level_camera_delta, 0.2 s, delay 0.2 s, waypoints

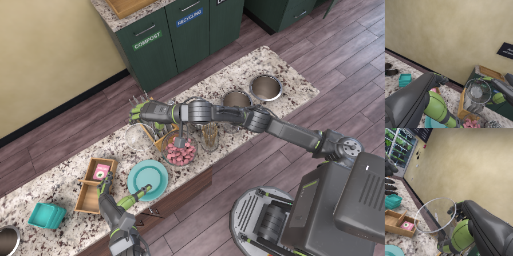R -211 671 313, -52 85 -1, -82 -50 29, 67, tips 15 6 125, 21 90 126, 4 86 125, -12 84 122, -27 86 109. L -222 614 117, 19 60 78, 96 4 -27, 96, tips 15 12 123, 21 -106 124, 4 -106 125, -13 -107 122, -28 -104 102. Camera 1019, -6 91 41, 100 7 0

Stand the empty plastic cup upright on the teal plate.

R480520480465497495486t500510500i500494500m500497499r500500500l500500500 L450540530495502499500
